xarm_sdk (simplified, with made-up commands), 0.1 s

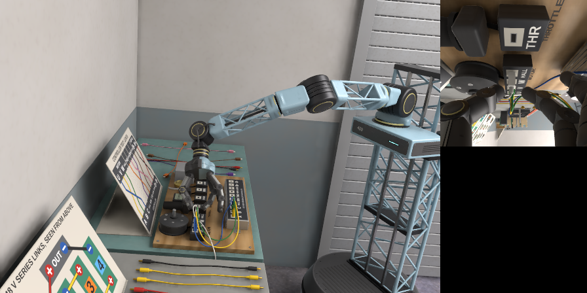R 1000 88 911, 23 61 -76, -92 39 4, 26, tips 0 -27 176, 30 81 178, 0 23 178, -30 80 178. Base. Camera 1528 1372 1612, -40 -86 -32, -92 39 8
arm.set_servo_cartesian([999.7, 87.7, 910.6, 177.2, 40.2, -115.1])
arm.set_gripper_position(145)
arm.move_thumb(0.0, -26.6, 175.9)
arm.move_index(30.3, 80.6, 178.2)
arm.move_middle(0.0, 22.7, 177.7)
arm.move_ring(-30.3, 80.4, 177.9)
base.move(0.0, 0.0, 0.0)

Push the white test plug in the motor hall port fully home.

arm.set_servo_cartesian([999.1, 88.4, 909.3, 177.2, 40.2, -115.1])
arm.move_thumb(0.0, -26.5, 176.0)
arm.move_index(30.3, 80.3, 178.5)
arm.move_middle(0.0, 22.7, 177.8)
arm.move_ring(-30.3, 81.0, 178.5)
base.move(0.1, 0.0, 0.0)
